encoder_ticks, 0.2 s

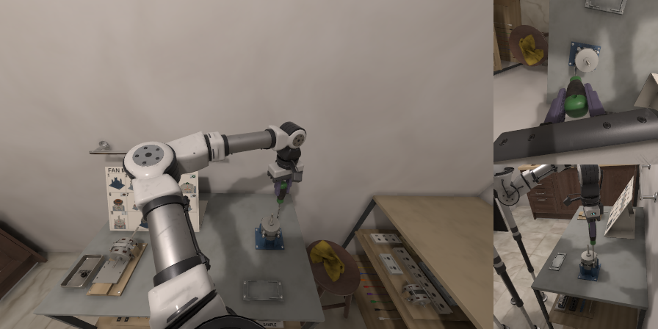R joints -23 109 88 105 71 87 -89, 652 -249 272, 0 0 -100, -13 99 0, 31. Torso joints 659. Base. Camera 255 -20 707, 79 -19 -58, -23 -97 0
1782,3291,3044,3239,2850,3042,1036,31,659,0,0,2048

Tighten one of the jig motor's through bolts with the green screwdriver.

1784,3288,3041,3239,2854,3048,681,22,659,0,0,2048
